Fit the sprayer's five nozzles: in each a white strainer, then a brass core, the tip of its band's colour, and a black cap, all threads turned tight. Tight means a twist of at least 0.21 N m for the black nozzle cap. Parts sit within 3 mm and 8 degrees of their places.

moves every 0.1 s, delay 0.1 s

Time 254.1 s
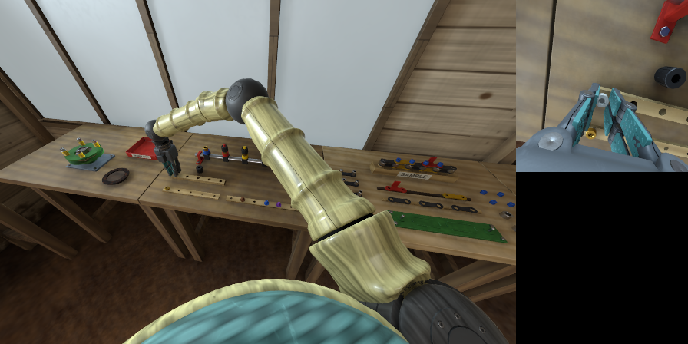C544 R397657417500600500598500480019e495549369 E478543

R500481499
R501474500
R506466505e508479497
R511461511
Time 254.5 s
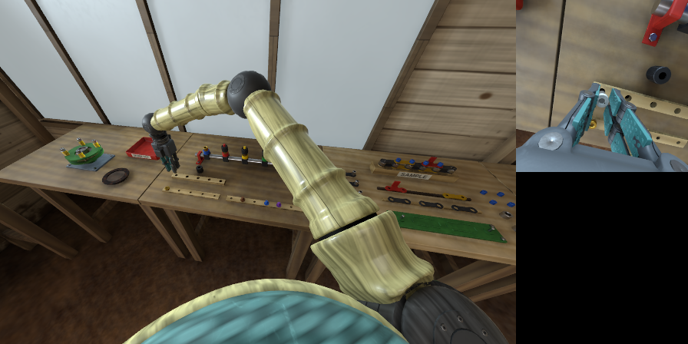C544 R397648418500600500598500480019e497544368 E478543

R517460517500499500500
R522465521
R526472525
R528477528
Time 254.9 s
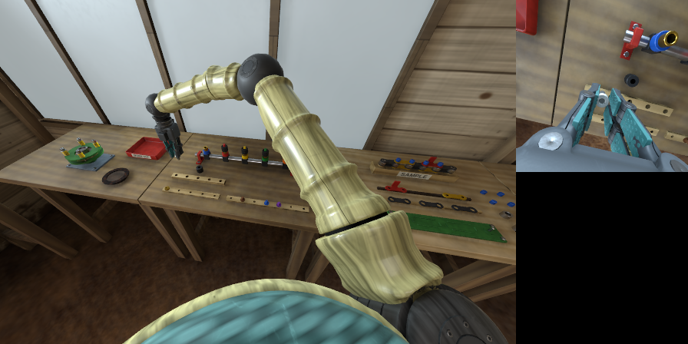C544 R405631426500600500598500481019e504535369 E478543

R529482531
R531487532
R532494532
R532499532
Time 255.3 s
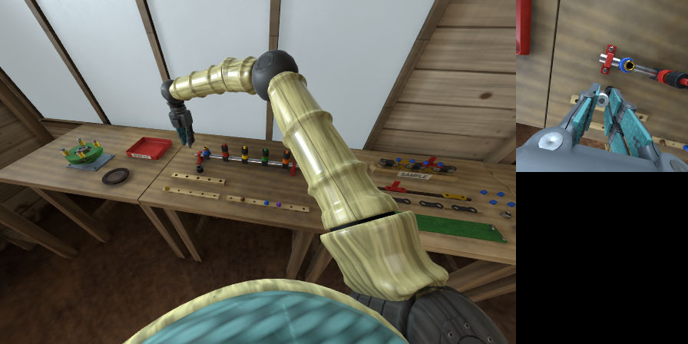C544 R418624440500600500598500481019e512534371 E478543

R527504528500499500500
R521508522
R513509514
R507508508
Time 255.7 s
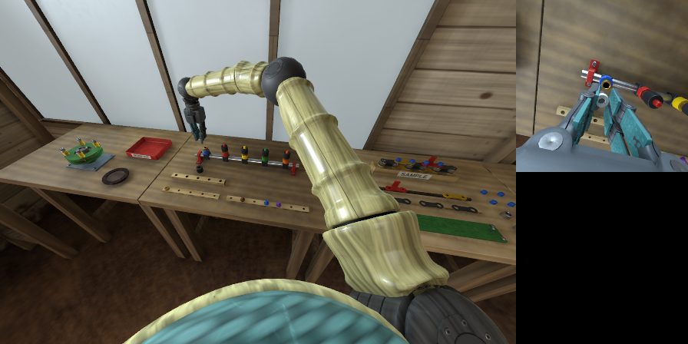C544 R429627451500600500598500481019e518538375 E478543

R503506503
R502503501
hold
hold
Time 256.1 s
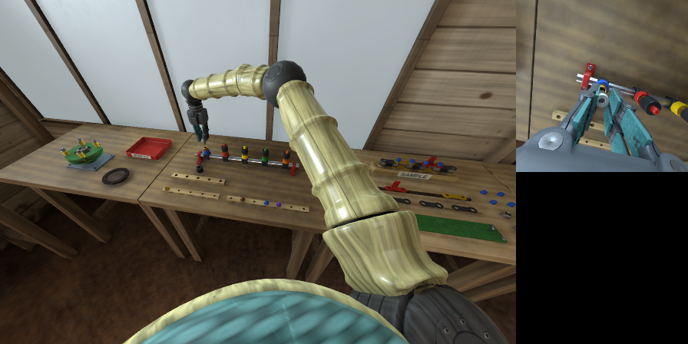C544 R431629452500600500598500481019e519540376 E478543

R499500499
hold
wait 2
R500503500
R500508499e498501500
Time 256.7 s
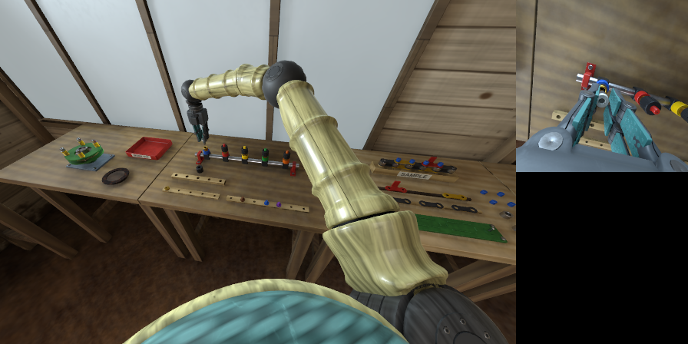C544 R431629452500600500598500481019e519540376 E478543

R499512499
R499513499
R500514500
R501514500
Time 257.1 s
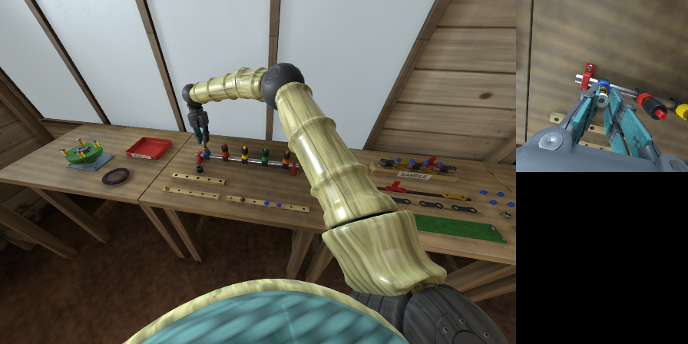C544 R431634452500600500598500481019e518542376 E478543

R500514500
R500511500
R499507500
R500504500
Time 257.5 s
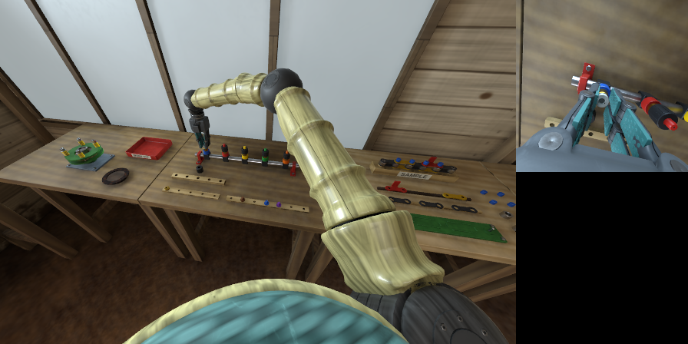C544 R431640452500600500598500481019e518545377 E478543

hold
hold
R500501500500500500525
R500500500
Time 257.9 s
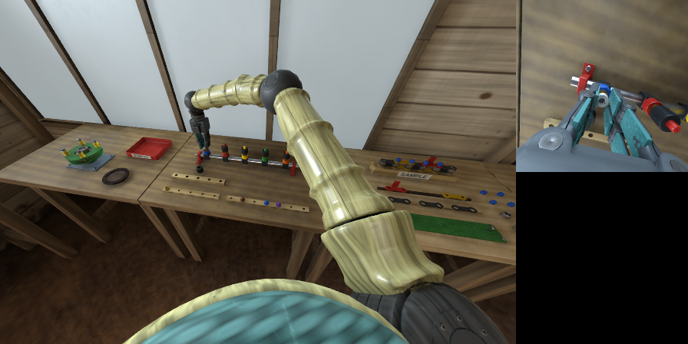C544 R431640452500600500598500481019e518546377 E478543

hold
R500498500
R500493499
R498489497
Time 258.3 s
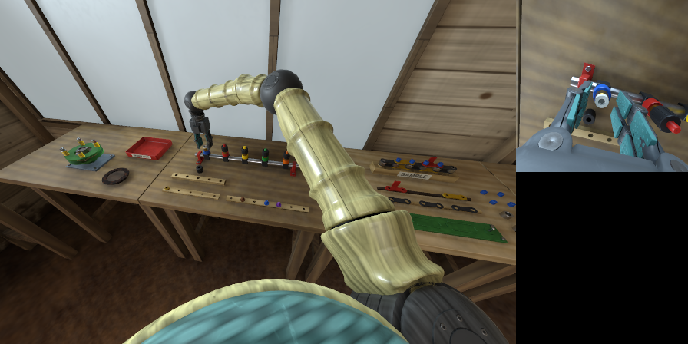C544 R431640452500600500598500481044e518546377 E478543

R492485488
R485483477
R477486466
R472493459
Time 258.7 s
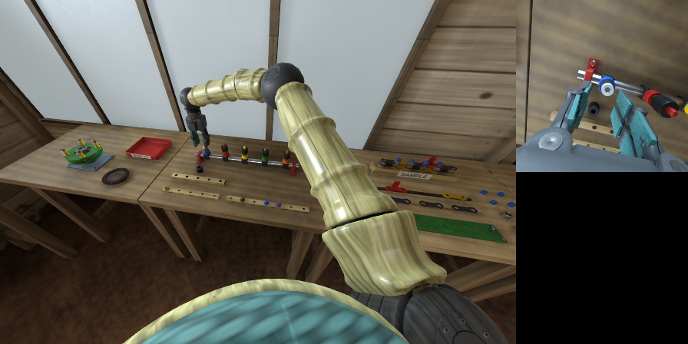C544 R428635447500600500598500481044e518540375 E478543

R471500456
R471505456e484486490
R471509457500500500500
R471512457
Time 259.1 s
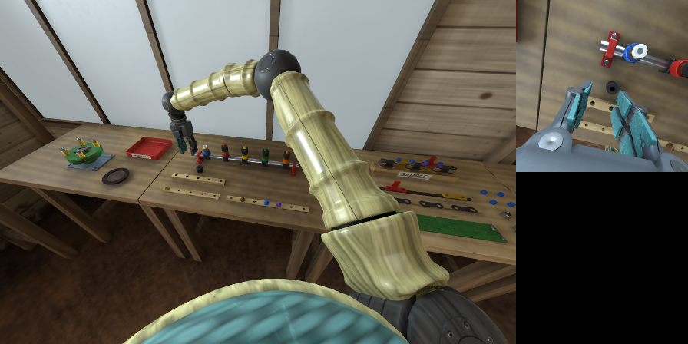C544 R415634429500600500598500481044e513533371 E478543

R473515459
R473518460
R474522461
R475525463
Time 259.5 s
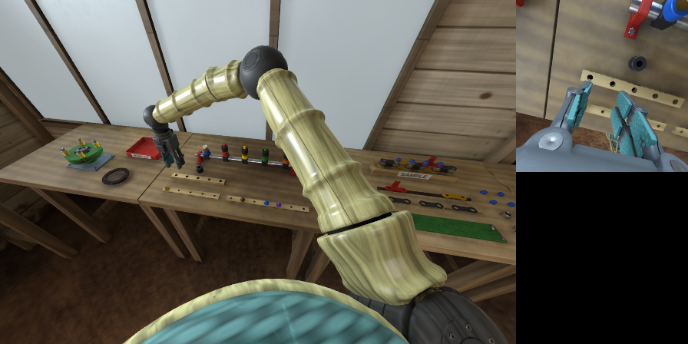C544 R403640411500600501598500481044e504532367 E478543

R480526471
R486524479
R492520487
R496514493
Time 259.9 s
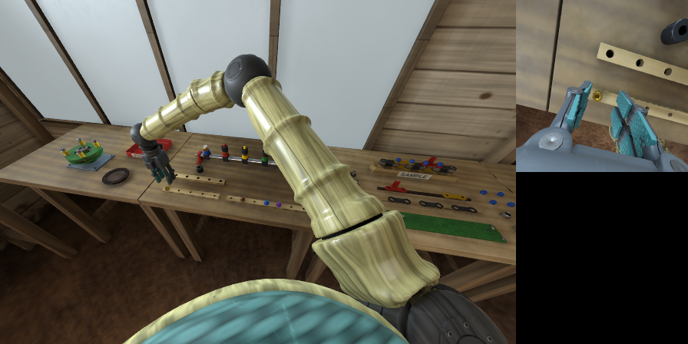C544 R394651398500600500598500481044e496536365 E478543

R498507497
R499503498
hold
R500501500
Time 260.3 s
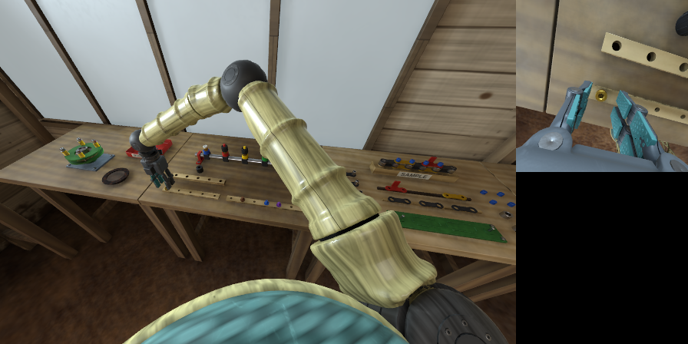C544 R393655396500600500598500481044e494538365 E478543

hold
hold
hold
R500503499
R499506499
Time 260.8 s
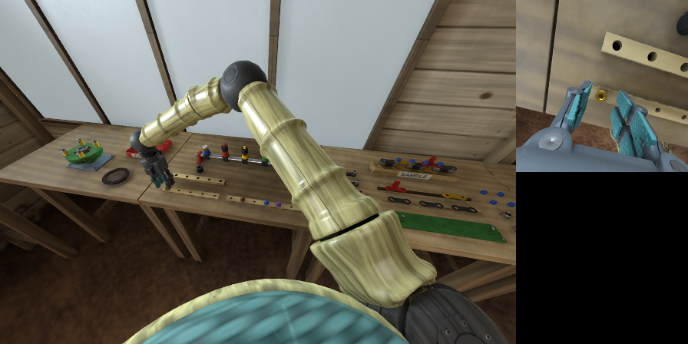C544 R393656396500600500598500481044e494538365 E478543

R499510500
R499512500
R500509500
R500504500
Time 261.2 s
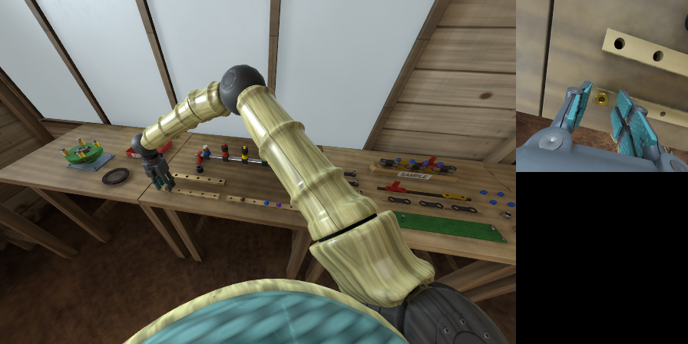C544 R392660395500600500598500481044e493541365 E478543

hold
R500500500500500500470
hold
hold
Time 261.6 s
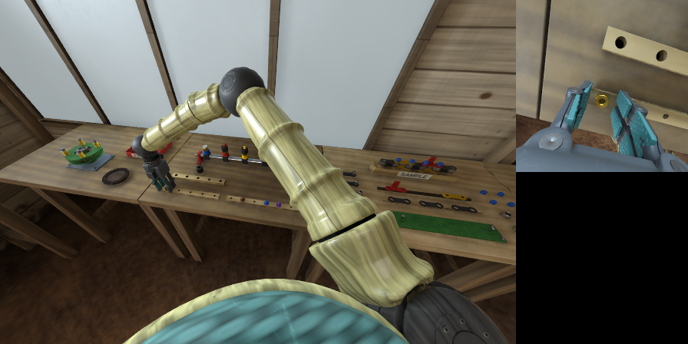C544 R392661396500600500598500481043e492542365 E478543

hold
hold
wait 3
R500494499
R501488500
